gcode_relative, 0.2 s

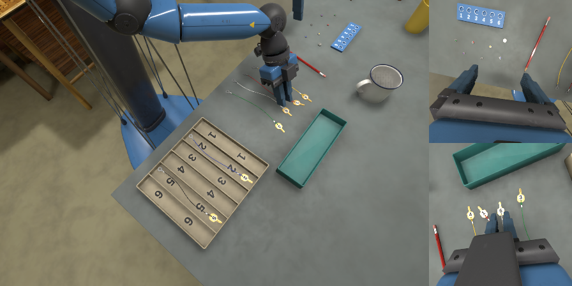R 511 129 39, 48 -13 -87, -25 -97 0, 16. L 406 418 120, 22 11 -97, -4 -99 -12, 94. Camera 598 -304 625, -26 31 -91, 80 59 -3

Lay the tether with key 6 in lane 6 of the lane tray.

T1 G91 G1 X3.5 Y-2.3 Z-9.4 A0.3 B0.4 C-0.5 S15.7
T2 G91 G1 X0.1 Y0.0 Z0.0
